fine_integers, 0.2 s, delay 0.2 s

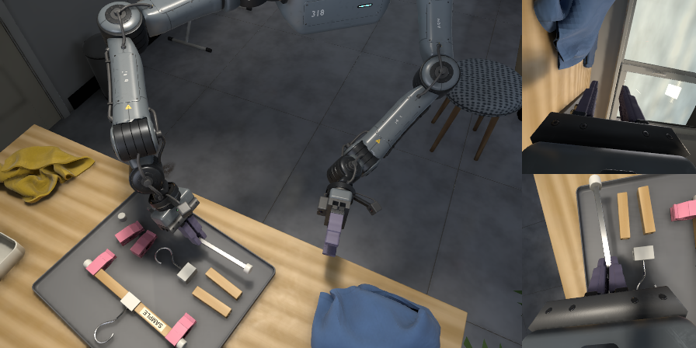R 536 -499 830, 34 33 -88, 69 -72 0, 9. L 655 -210 876, 88 -48 0, 0 0 100, 40. Camera 985 -420 1630, -59 11 -80, 23 97 -3
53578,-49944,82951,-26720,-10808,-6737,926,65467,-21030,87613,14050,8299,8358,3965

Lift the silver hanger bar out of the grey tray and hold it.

58090,-42003,86554,-25387,-13142,-6114,0,65496,-20971,87590,14055,8297,8359,3965
